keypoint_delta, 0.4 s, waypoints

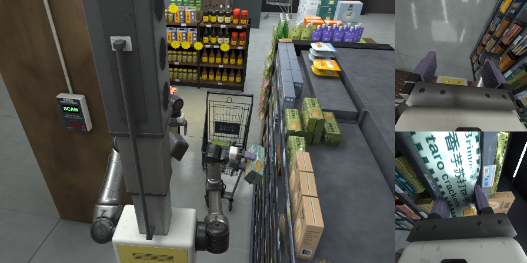R 233 813 972, 98 12 -18, 12 -99 -2, 49. L -123 842 1266, 0 100 0, 100 0 -8, 94. Base. Camera 2203, 0 55 83, 100 1 0

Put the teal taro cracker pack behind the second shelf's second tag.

R501499501500496499499505499 L501500501500499499500500499 B460504492
